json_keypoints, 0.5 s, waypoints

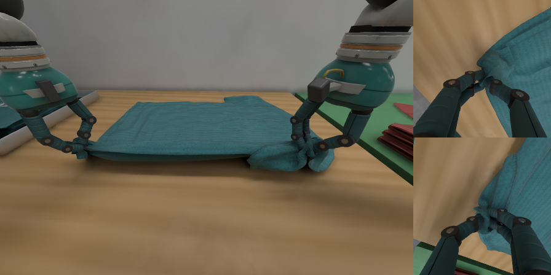R 357 -275 88, 0 0 -100, 97 26 0, 1, tips 0 -3 145, 12 15 147, -12 15 146. L 498 186 73, 0 0 -100, 72 -69 0, 0, tips 0 10 145, 12 -2 147, -12 -2 145. Base. Head -14 35. Camera 194 -21 261, 79 -20 -57, -24 -97 0
{"right": {"points": [356.8, -275.0, 207.6, 347.1, -278.1, 87.6, 367.2, -272.6, 87.7], "thumb": [0.0, -3.1, 145.2], "index": [11.5, 14.7, 146.5], "middle": [-11.5, 15.0, 146.3]}, "left": {"points": [498.2, 185.5, 192.8, 505.6, 178.8, 72.8, 491.2, 192.6, 72.8], "thumb": [0.0, 10.0, 144.7], "index": [11.5, -2.4, 146.9], "middle": [-11.5, -2.3, 145.0]}, "base": [0.0, 0.0, 0.000], "head": [-0.246, 0.612]}

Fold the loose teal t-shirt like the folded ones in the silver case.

{"right": {"points": [376.7, -279.8, 215.7, 367.6, -280.8, 95.7, 387.5, -280.0, 95.8], "thumb": [0.0, 26.3, 124.5], "index": [11.5, -11.1, 134.7], "middle": [-11.5, -9.7, 134.8]}, "left": {"points": [513.7, 179.1, 197.8, 522.2, 174.4, 77.8, 505.3, 185.1, 77.8], "thumb": [0.0, -19.5, 126.0], "index": [11.5, 21.8, 132.3], "middle": [-11.5, 17.4, 133.9]}}
